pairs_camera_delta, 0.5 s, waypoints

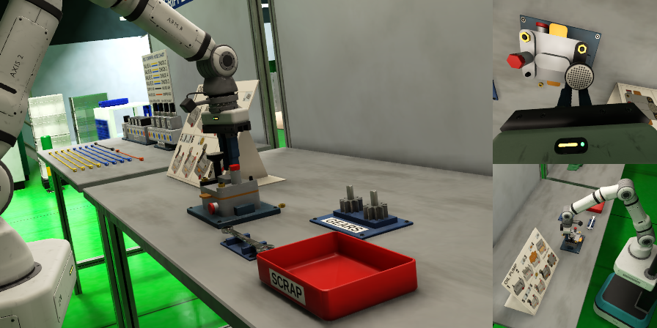R -33 1 1245, 13 98 17, -66 -4 75, 12. Camera 301, -13 -98 -17

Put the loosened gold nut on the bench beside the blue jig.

position x=+52 y=+8 z=+32 rotation rx=+1.2 ry=+8.8 rz=+1.5 grip=-12
